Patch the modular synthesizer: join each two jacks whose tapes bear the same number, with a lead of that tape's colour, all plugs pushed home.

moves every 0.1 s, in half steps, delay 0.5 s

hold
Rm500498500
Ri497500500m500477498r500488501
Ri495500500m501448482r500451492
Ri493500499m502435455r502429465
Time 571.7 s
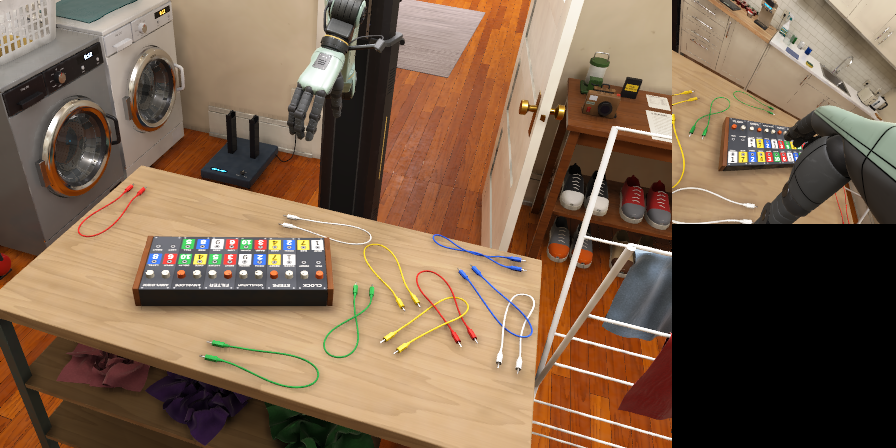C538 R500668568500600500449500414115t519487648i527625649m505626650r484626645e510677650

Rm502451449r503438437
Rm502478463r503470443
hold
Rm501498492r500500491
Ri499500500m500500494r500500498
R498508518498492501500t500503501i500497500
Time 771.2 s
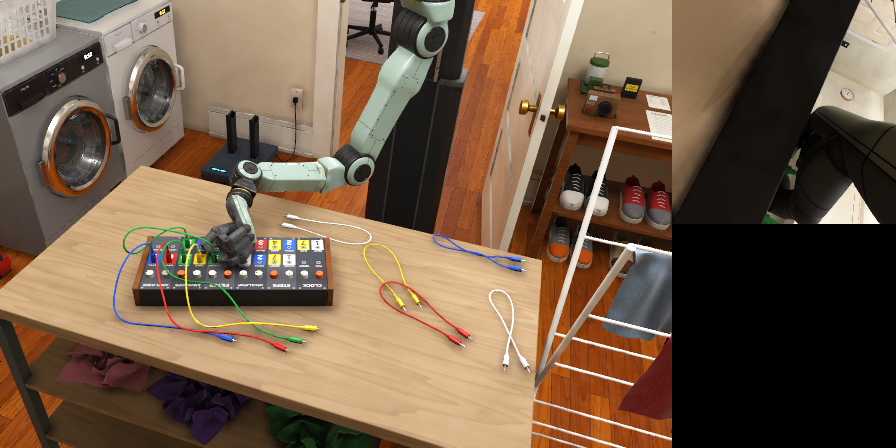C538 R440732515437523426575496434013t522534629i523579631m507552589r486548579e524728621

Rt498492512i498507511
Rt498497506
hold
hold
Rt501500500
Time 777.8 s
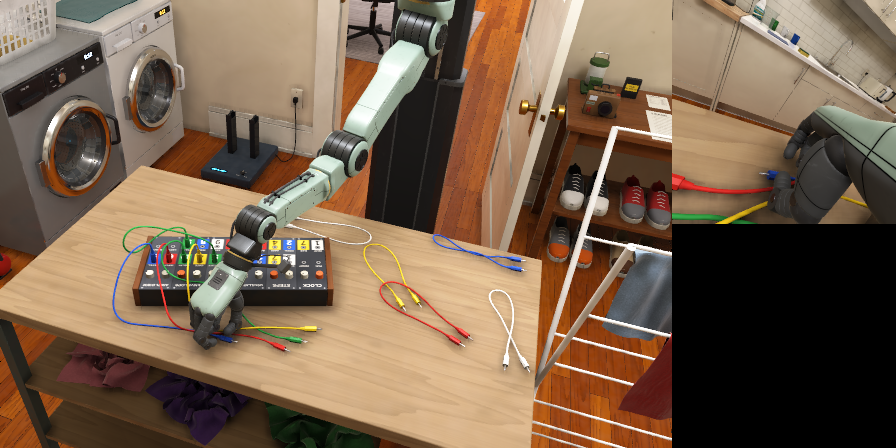C538 R451748467498599484437487423011t522536627i524579631m507553589r486548580e515692573

R496516495
R496520495
R496524495
R496526495t499498503
R497528499t499499503
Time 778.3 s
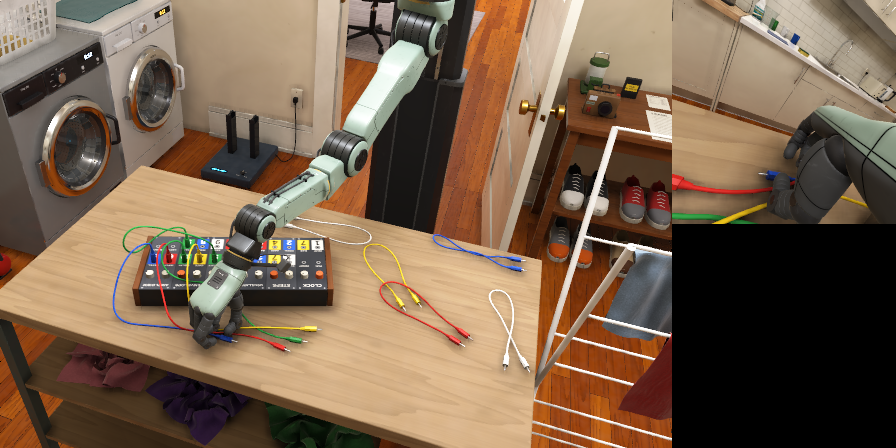C538 R451748467499599484437487423013t522533629i524579631m507553589r486548580e515692573

hold
R500514500t500501500
Rt500503499
Rt500503499
Rt500503499
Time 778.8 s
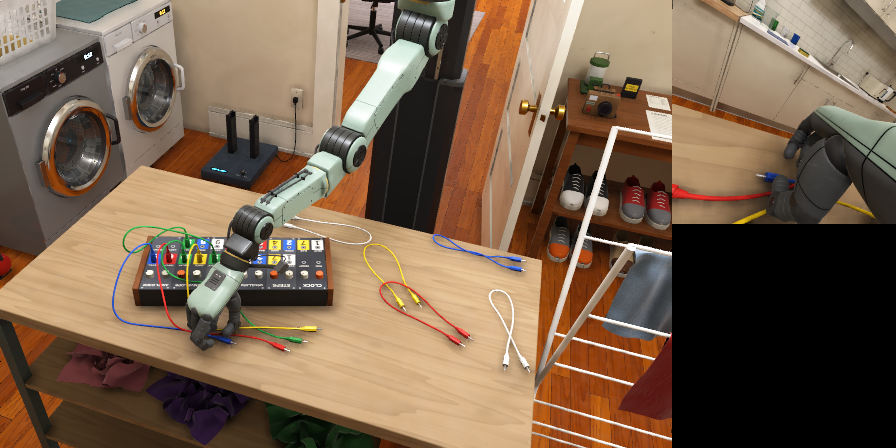C538 R450748465499599484437487423015t522532630i524579631m507553589r486548580e513688571

Rt500504499
hold
hold
Rt500503500
Rt501501500i500498500
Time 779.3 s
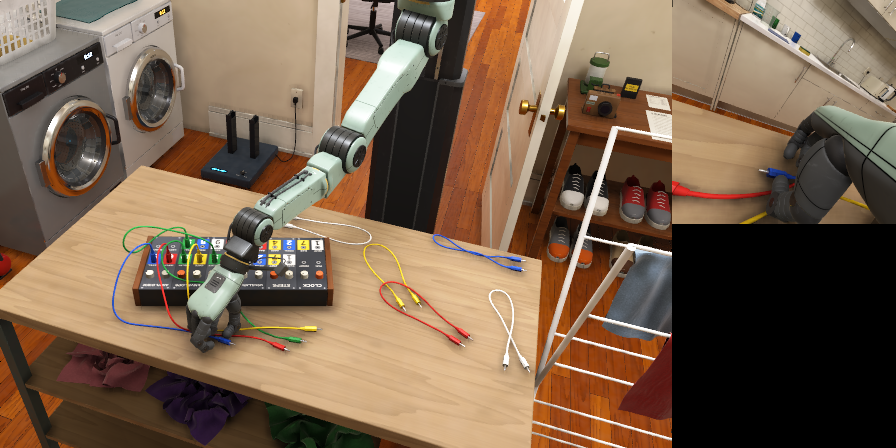C538 R450749466499599485437487423015t522531630i524579631m507553589r486548580e513688571

R500510500t500499500i500495500
R500508500i500495500
Ri500495500
Rt500499501i500495500
R500506500i501495500
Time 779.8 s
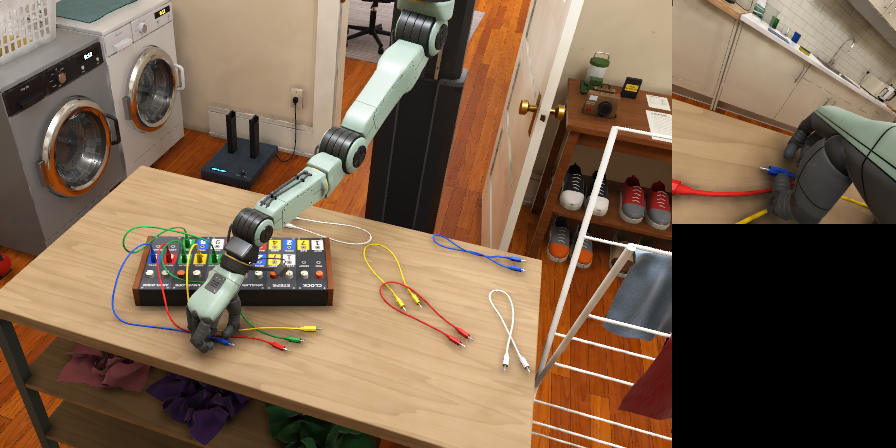C538 R450750466499599485437487423013t522534629i524579631m507553589r486548580e513688571

Ri501494500
Ri501494500
Ri500494500
Ri500494500
Ri501494499
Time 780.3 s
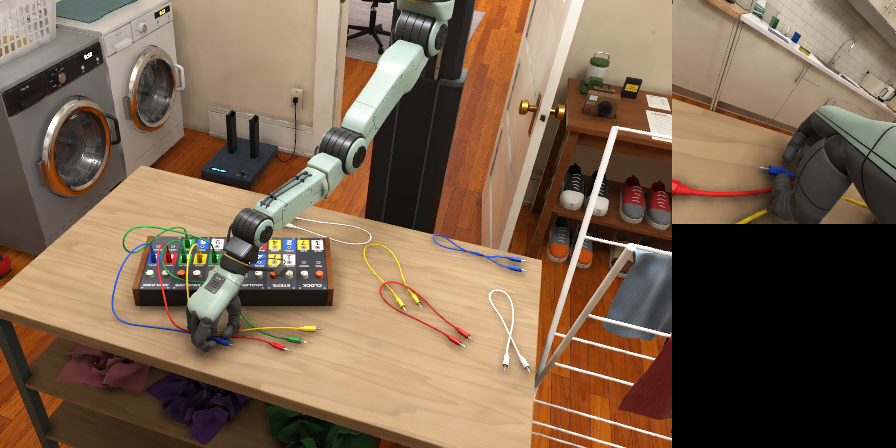C538 R450750466499599485437487423010t522533628i524573631m507553589r486548580e513688571

Ri501494498
Rt501504500i501497498r500500499
Rt501511497i502492494m500500497r500500497
Rt502517494i503487491m501500496r500500496
Rt501517493i502484489
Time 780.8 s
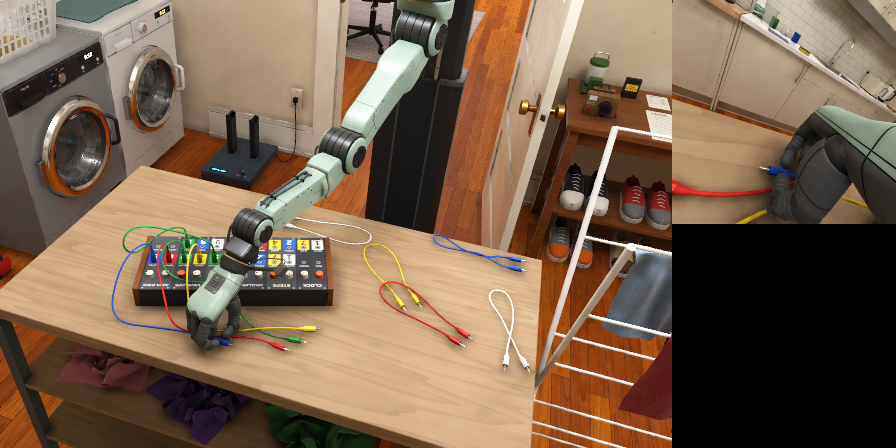C538 R450750465499599485437487423006t522533628i525564631m507552589r486548580e513688571

Rt502517492m500500496r500500496
Rt502518491i503482487m500500496
Rr500500497
Rm500500496r500501497
hold
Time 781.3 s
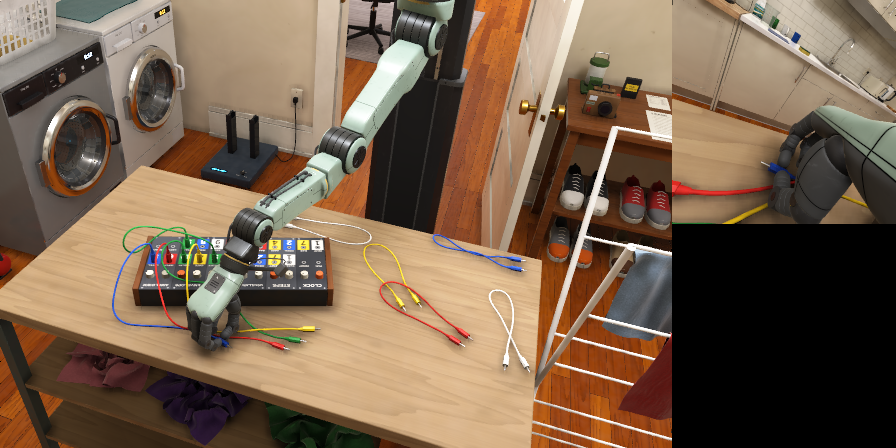C538 R450750466499599484437487423001t523537629i528561631m508553587r486548577e513688571

Rm500500496r500501497
hold
Rm500501497r500501497
R505506496
R510504492
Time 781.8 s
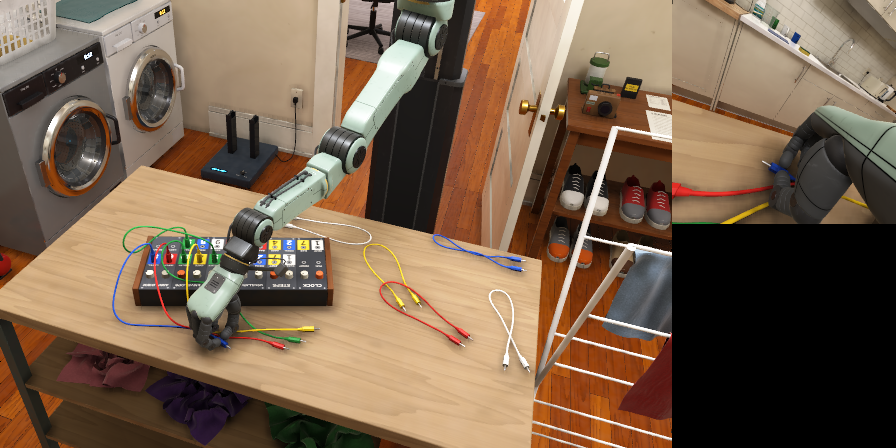C538 R450750465499599484437487423001t522537629i526562631m508553581r486548573e513688571

R521502481r500502499
R529502471
R531506469
R526510474
R518510484
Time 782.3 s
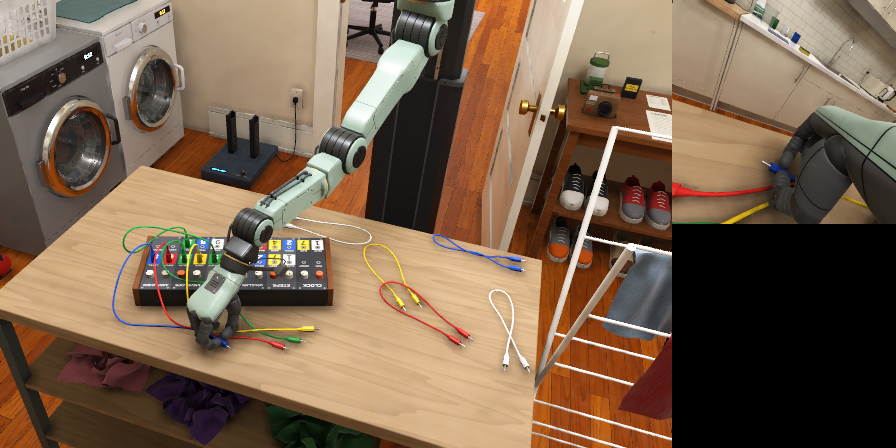C538 R450750465499599484437487423001t522537629i525562631m508553577r486550569e513688571

hold
hold
hold
hold
hold
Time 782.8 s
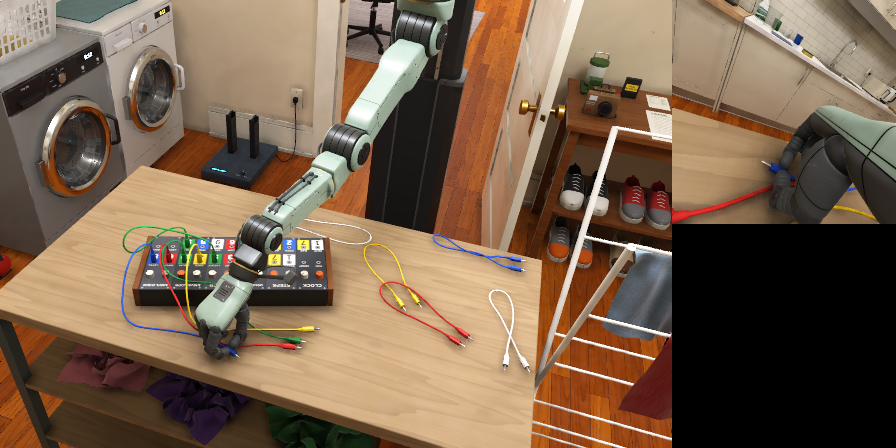C538 R455750460499599485437487423001t522537629i525562631m508554576r486552568e516683566

hold
hold
R499502498
hold
hold
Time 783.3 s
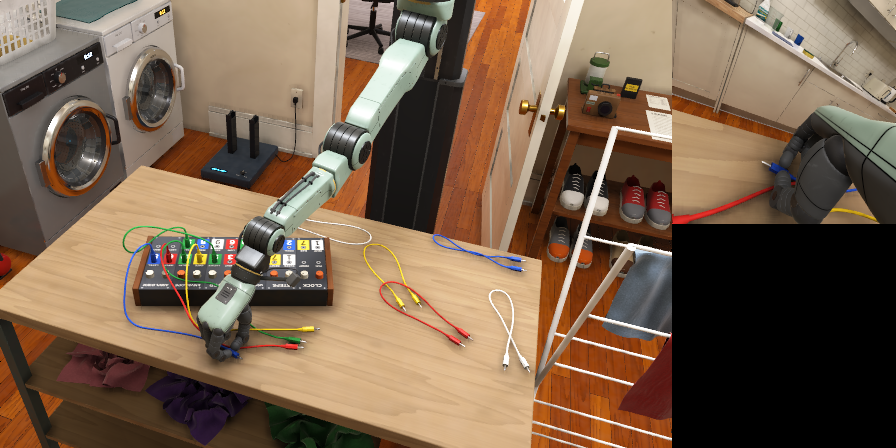C538 R457750458499599484437487423001t521538629i525562632m508554576r486552568e516682566

hold
hold
R500500500
hold
hold
hold
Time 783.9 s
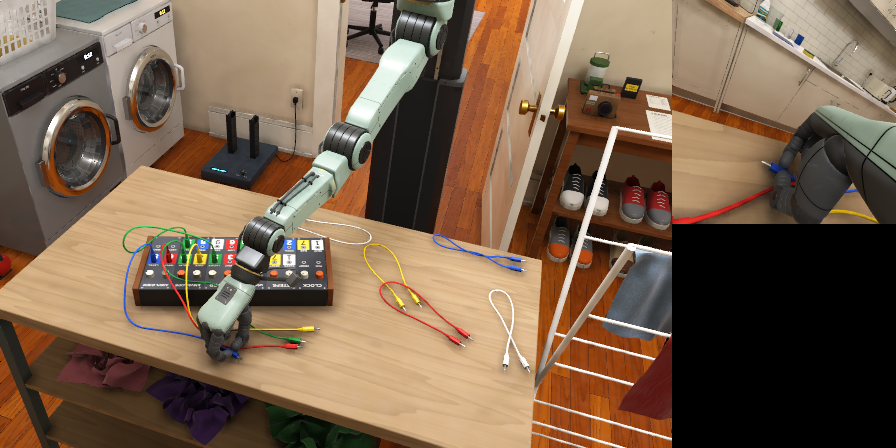C538 R457750458499599485437487423001t522538629i525562632m508554576r486552568e516682566

R500502500i504482487
R500506500t502514493i502490491m500500503r500499502
R501510502t501505498i500504497m500498508r500497508
R501510502t501498500i498514499m500499509r500499508
Rt500496501i497515500m500500507r500497509
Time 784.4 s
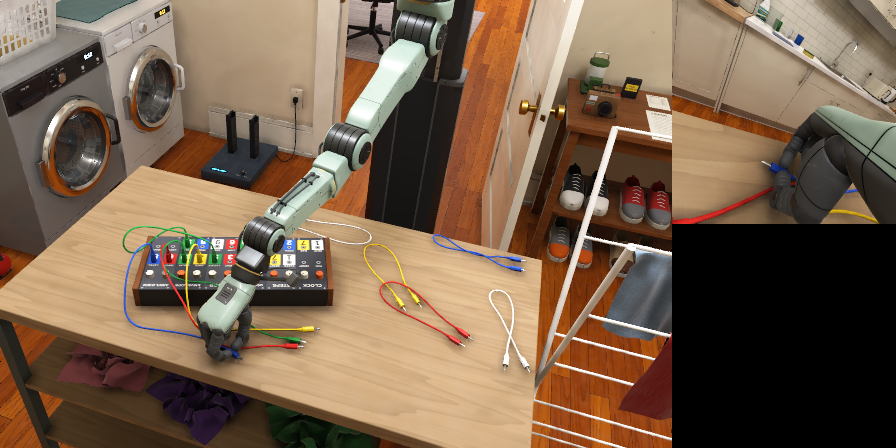C538 R457749458499599485437487423001t522538629i525562632m508554576r486552568e516682566

Ri497513501m500501507r500499506
Rt500495501i499505500m500500503
Rt500495502m500500503
Ri500499500
R500508500
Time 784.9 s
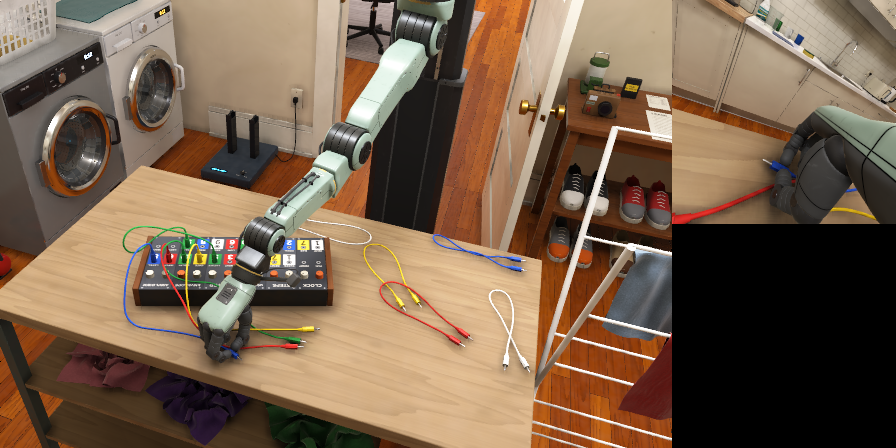C538 R457750458499599485437487423001t522540628i525567629m508552583r487550574e516682566

R500512500t500495503
R500514500t501495503
R500516500t501495503
R501518502
hold
